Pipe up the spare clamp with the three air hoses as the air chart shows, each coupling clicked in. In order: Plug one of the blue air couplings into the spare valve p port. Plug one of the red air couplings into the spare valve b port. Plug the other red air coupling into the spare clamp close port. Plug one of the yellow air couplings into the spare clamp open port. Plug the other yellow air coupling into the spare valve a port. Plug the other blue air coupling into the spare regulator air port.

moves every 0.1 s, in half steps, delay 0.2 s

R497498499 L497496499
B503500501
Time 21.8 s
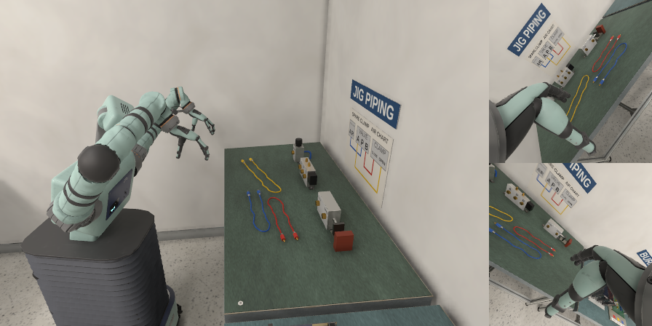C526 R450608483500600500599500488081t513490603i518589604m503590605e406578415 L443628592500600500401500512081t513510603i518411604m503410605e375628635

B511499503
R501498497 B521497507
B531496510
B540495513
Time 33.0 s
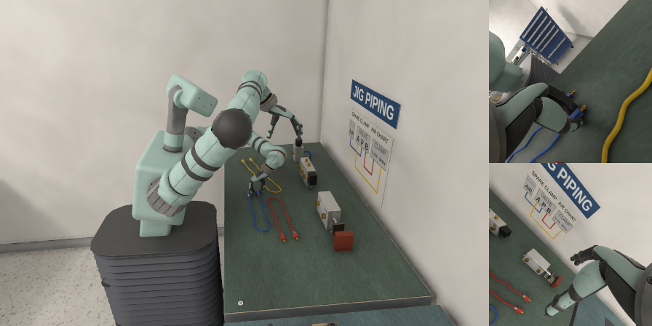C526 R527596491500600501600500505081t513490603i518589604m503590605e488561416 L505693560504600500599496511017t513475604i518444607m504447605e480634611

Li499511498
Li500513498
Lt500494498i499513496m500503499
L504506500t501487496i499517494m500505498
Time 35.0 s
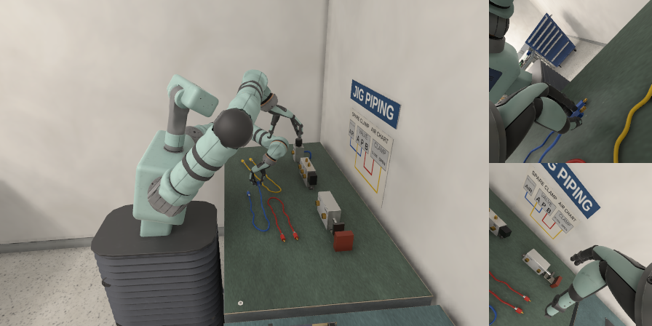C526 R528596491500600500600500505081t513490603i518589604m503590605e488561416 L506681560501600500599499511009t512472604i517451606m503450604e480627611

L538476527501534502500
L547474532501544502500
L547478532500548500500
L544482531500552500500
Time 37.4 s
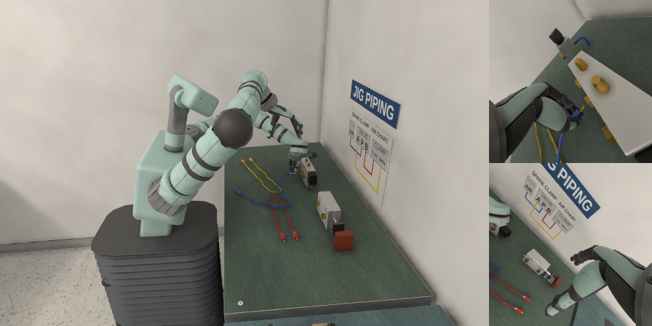C526 R527596491500600500600500505081t513490603i518589604m503590605e488561416 L552683587500600500516500401009t512472604i516451606m503450604e495609595

L507494497
L506494499
L504496500
hold
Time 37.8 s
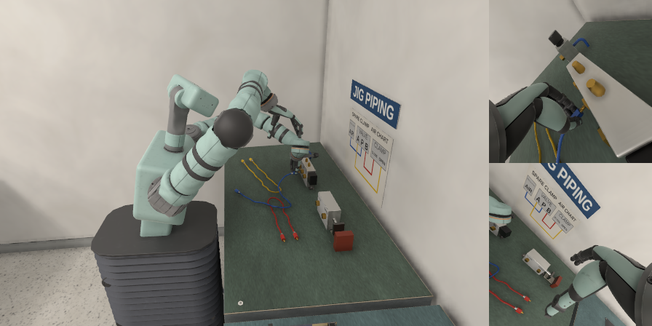C526 R528596491500600500600500505081t513490603i518589604m503590605e488561416 L554683587500600500516500401009t512472604i516451606m503450604e496610594

L502496499
L504496498
Lt502481492i501513495
hold
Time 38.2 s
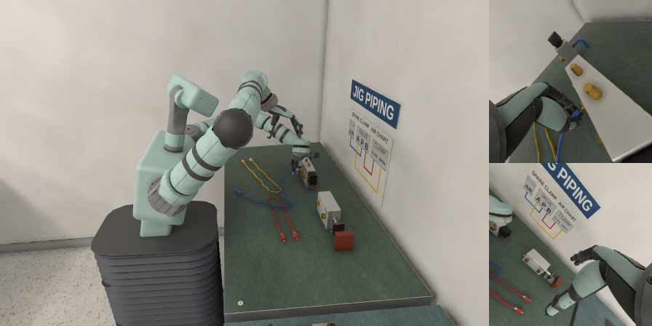C526 R528596491500600500600500505081t513490603i518589604m503590605e488561416 L554683587500600500516500401009t512472604i516451606m503450604e496610594

hold
L493496499
L486496498
hold
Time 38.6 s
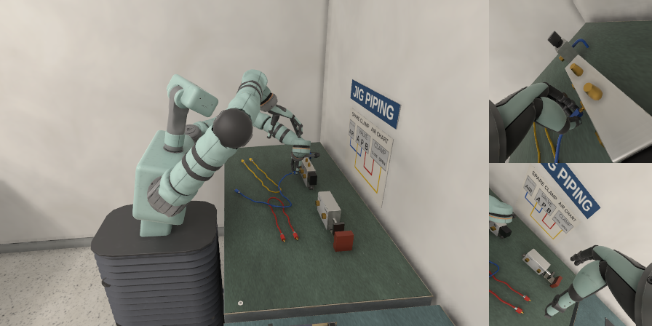C526 R527596491500600500600500505081t513490603i518589604m503590605e488561416 L554683587500600500516500401009t512471604i519451606m503449605e496610593

hold
hold
hold
L497496499
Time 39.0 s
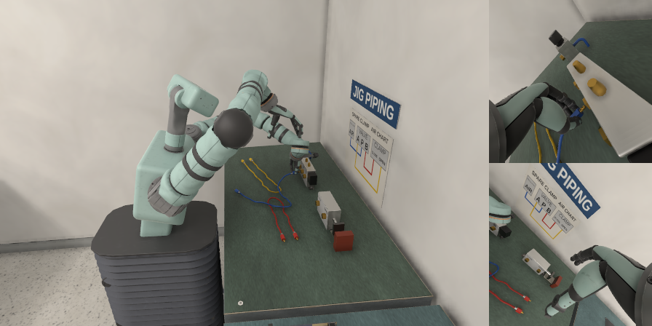C526 R528596491500600500600500505081t513490603i518589604m503590605e488561416 L553683587500600500516500401009t512471604i519451606m503449605e496609595

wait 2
L502494499
L504494498
L504496498
L504496498
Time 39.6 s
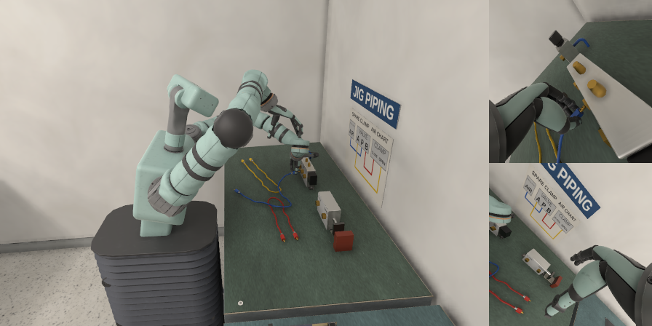C526 R528596491500600500600500505081t513490603i518589604m503590605e488561416 L554683587500600500516500401009t512471604i519451606m503449605e496609594

L504496498
L502496499
hold
hold
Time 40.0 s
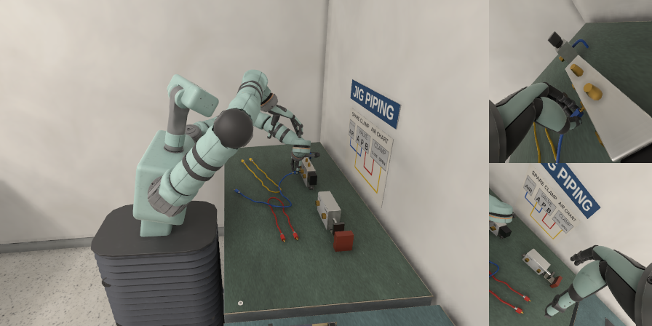C526 R528596491500600500600500505081t513490603i518589604m503590605e488561416 L555683587500600500516500401009t512471604i519451606m503449605e496610594

Lt504482493i498512496m500506498
hold
hold
hold
L498494501
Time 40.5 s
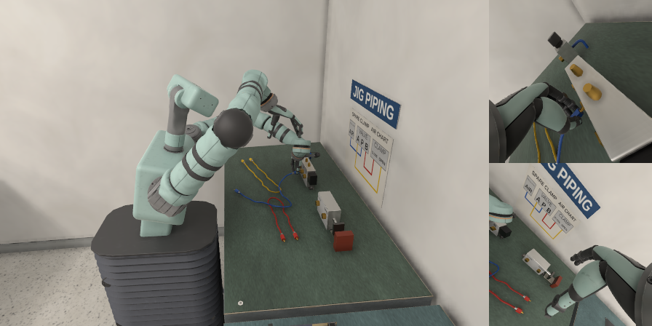C526 R528596491500600500600500505081t513490603i518589604m503590605e488561416 L555683587500600500516500401009t513472604i519450607m503450605e496610593

hold
hold
hold
L501496502t504474487i498518492m501508496
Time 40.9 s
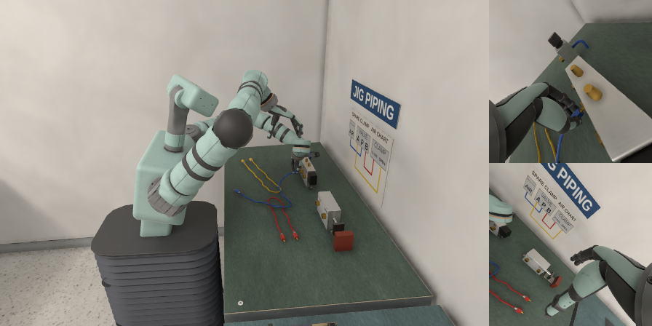C526 R528596491500600500600500505081t513490603i518589604m503590605e488561416 L555683587500600500516500401009t513472604i519451607m503450605e496610594

L503496503t505471485i498520491m501509496
L507496501t505469484i496521491m501511495
L509496500
hold
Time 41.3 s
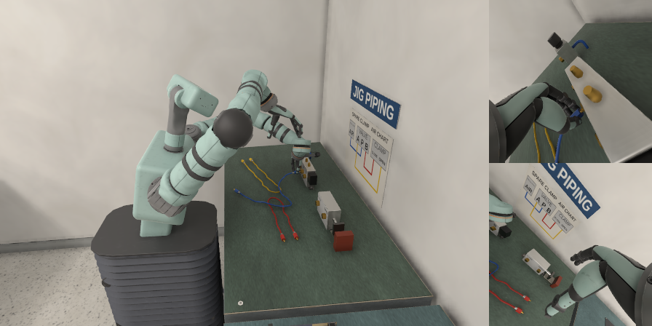C526 R527596491500600500600500505081t513490603i518589604m503590605e488561416 L555683587500600500516500401008t512471603i518451606m504450605e496610593

hold
hold
L503496501
L503496503t508469484
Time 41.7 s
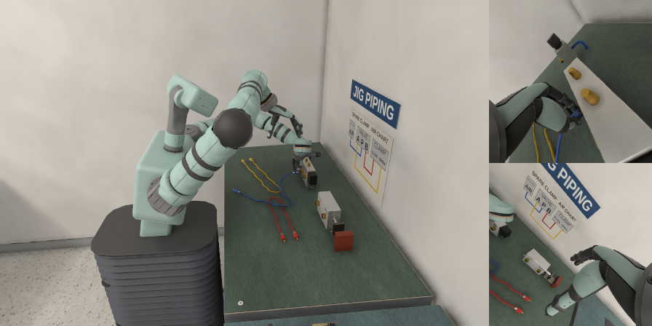C526 R527596491500600500600500505081t513490603i518589604m503590605e488561416 L556683588500600500516500401008t511471603i519452607m504449605e497610593

L505496502
hold
hold
L507496501t510469483
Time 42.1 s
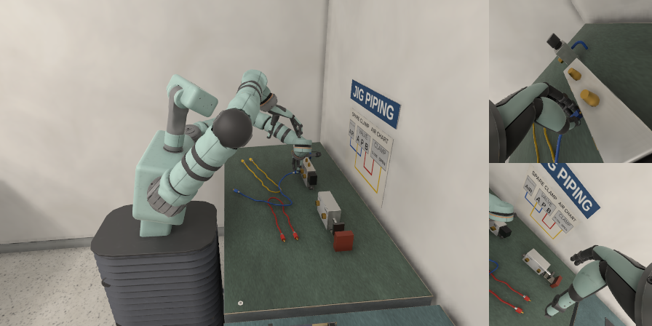C526 R527596491500600500600500505081t513490603i518589604m503590605e488561416 L556683588500600500516500401008t510471603i519452606m504449605e497610593

hold
hold
L507496501
hold
hold
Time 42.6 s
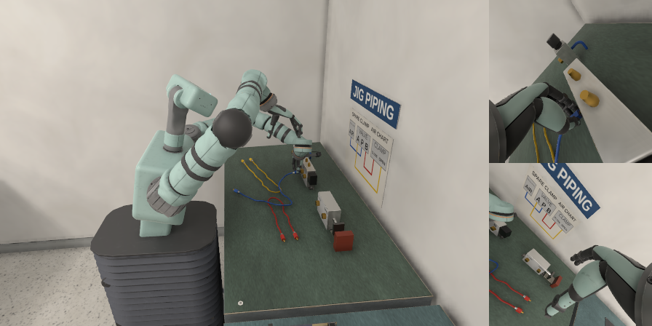C526 R527596491500600500600500505081t513490603i518589604m503590605e488561416 L556683588499600500516500401008t510471603i519452606m504449605e497610592

L503496501t506483493i498510496m500506497
L497496499500500500500t501500500i500501500m500501500e499508503
L496496500t500501500i500499500m500499500
L496496500t500501500i500499500m500498500
L493496499t500501500i500498500m500497500
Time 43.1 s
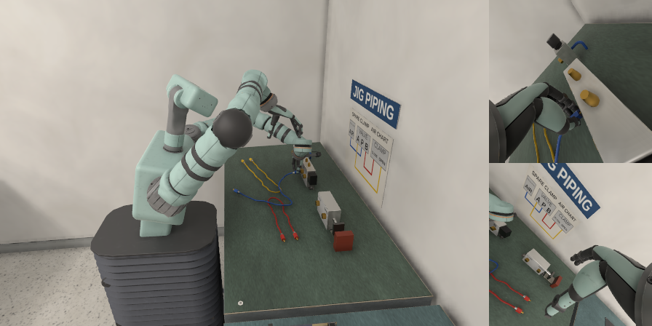C526 R528596491500600500600500505081t513490603i518589604m503590605e488561416 L556683588499600500516500401009t510472604i519451607m504449605e497611593

L487496499500502500500t500501500i500497500m500497500
L467504499500512500500t501505500i500491499m500495500
L454510501499520498500t503505500i499493499m500497500
L467506499499516498500t503505500i499496499m500499500
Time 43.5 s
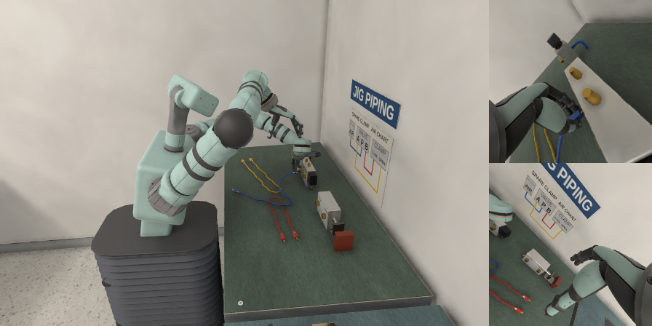C526 R528596491500600500600500505081t513490603i518589604m503590605e488561416 L555683588499600500515500401015t510475604i519449607m504446605e496610594

L487500499t502500500
hold
hold
Lt500498501i499504500m500502501
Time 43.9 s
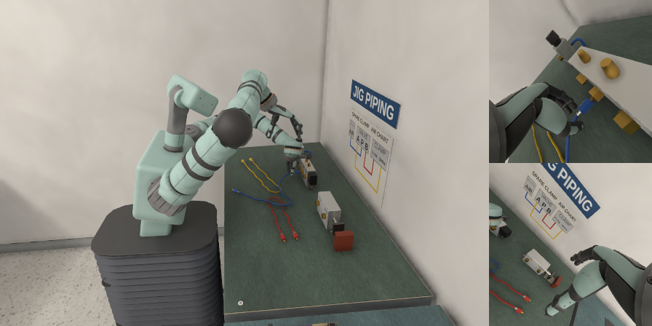C526 R527596491500600500600500505081t513490603i518589604m503590605e488561416 L549685588500600500505500400024t512480604i518443606m504444605e492610600

Lt500496501i499506500m500504501
Li500506500m500505500
Lt500495500i500506500m500506500
Lt500494500i500506500m500506500
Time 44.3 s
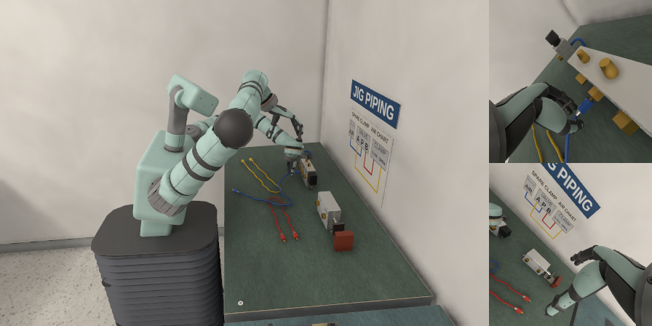C526 R528596491500600500600500505081t513490603i518589604m503590605e488561416 L549685588500600500505500400019t513477605i518446606m504445606e492610600

Lt500494500i500506500m500506500
Lt500493499i500507499m500506499
Lt500492499i500507499m500506499
Lt500492500i500506499m500506500
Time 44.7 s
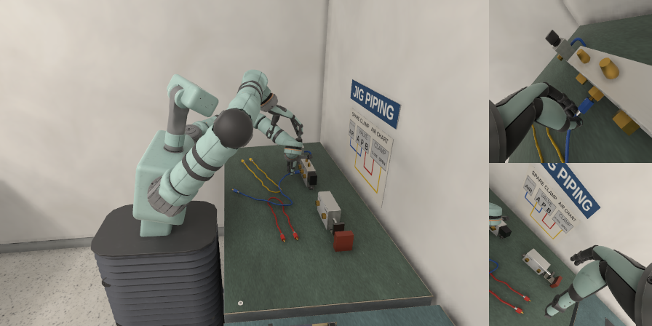C526 R528596491500600500600500505081t513490603i518589604m503590605e488561416 L549685588500600500505500400007t512473605i518453606m504453606e492610600

L499492498t500498500i500501500
L504490498t501494498i500503499m500503499
L508492499t502479493i498513495m500508496
L515494500t504466485i497521490m501511493
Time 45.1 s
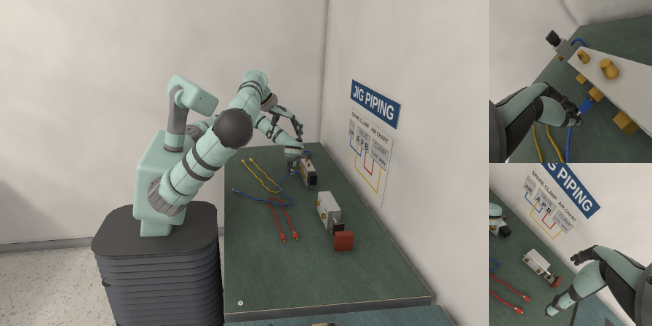C526 R528596491500600500600500505081t513490603i518589604m503590605e488561416 L549684588500600500505500400003t512471606i518456606m503456607e492609600

L522494499t506459478i497526485m501514491
L524494500
L524494500
hold
